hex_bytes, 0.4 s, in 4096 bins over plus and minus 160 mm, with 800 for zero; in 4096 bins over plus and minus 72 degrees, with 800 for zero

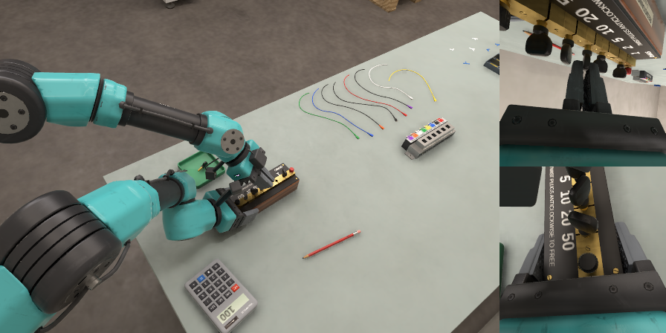R 28 795 492, 71 45 53, 60 0 -80, 70. L 81 723 514, 66 72 -19, 27 0 96, 5. Camera 821, 5 79 61, 100 -6 0

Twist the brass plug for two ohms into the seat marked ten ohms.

8008008008008008005CE81C7F881C8277FE82BFFF
